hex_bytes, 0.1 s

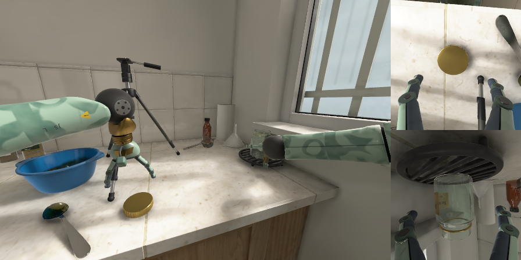R 265 185 486, 28 34 90, -96 0 29, 83, tips 0 -56 92, 0 57 93. L -151 184 274, 2 100 9, -95 5 -31, 83, tips 0 49 96, 0 -49 97. Camera 1161, 0 23 97, 100 0 0

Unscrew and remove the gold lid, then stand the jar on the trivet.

80384073280080080000080080080080080080081A83874C85B77983E000800800800800800800
